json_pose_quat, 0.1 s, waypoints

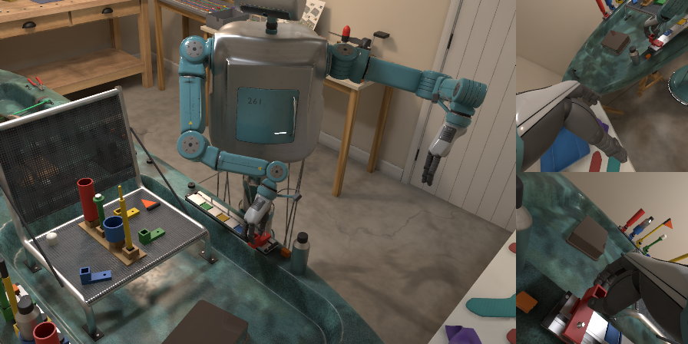R 398 -32 44, 2 -1 -100, 72 -69 2, 23, tips 15 23 124, 24 61 126, 7 61 125. L 431 460 354, -23 20 -95, -73 61 31, 96, tips 15 12 123, 21 -106 124, 4 -106 125. Base. Camera 1553 -128 1066, -83 7 -55, 4 100 6
{"right": {"position": [0.398, -0.032, 0.044], "rotation": [0.010, 0.920, 0.391, 0.006], "gripper": 0.023, "thumb": [0.015, 0.023, 0.124], "index": [0.024, 0.061, 0.126], "middle": [0.007, 0.061, 0.125]}, "left": {"position": [0.431, 0.460, 0.354], "rotation": [0.064, 0.417, -0.896, -0.140], "gripper": 0.096, "thumb": [0.015, 0.012, 0.123], "index": [0.021, -0.106, 0.124], "middle": [0.004, -0.106, 0.125]}, "base": [0.000, 0.000, 0.000]}

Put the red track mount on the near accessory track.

{"right": {"position": [0.398, -0.032, 0.039], "rotation": [0.003, 0.921, 0.391, 0.006], "gripper": 0.008, "thumb": [0.015, 0.034, 0.122], "index": [0.023, 0.055, 0.123], "middle": [0.006, 0.056, 0.123]}, "left": {"rotation": [0.064, 0.420, -0.894, -0.140]}}
